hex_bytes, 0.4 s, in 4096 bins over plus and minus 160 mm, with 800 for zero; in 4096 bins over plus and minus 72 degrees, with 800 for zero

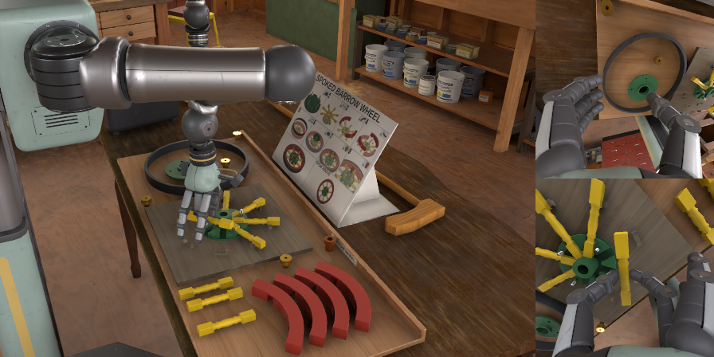R -140 724 1095, 3 100 -1, -39 1 -92, 12, tips 0 -16 145, 23 90 139, 0 13 146, -23 89 139. L -205 629 1630, 3 97 -24, 44 -23 -87, 64, tips 0 42 145, 23 -39 147, 0 -39 147, -23 -39 147. Base. Camera 1587, 0 49 87, 100 0 0

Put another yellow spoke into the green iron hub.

4D940186C80680A9B8FFF8008008008008008008008008008008008008008008008008008007D5800800800800800800800800800800800800800800800
